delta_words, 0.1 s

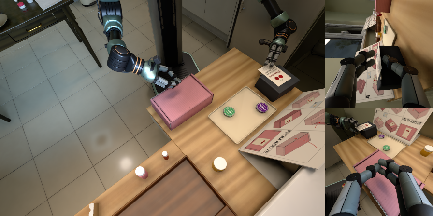R -6 565 437, 84 53 -8, -10 0 -100, 0, tips 0 -4 145, 12 6 146, -12 4 146. L 408 653 558, -53 10 -84, 6 99 9, 16, tips 0 17 146, 12 -16 147, -12 -16 146. Base. Camera 731, -10 87 49, 99 11 0

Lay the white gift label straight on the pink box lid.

R right 0t500501499i500500500m500498500 L right 0 tipaway 0 close 10t500495499i500505499m500504500 B500500500
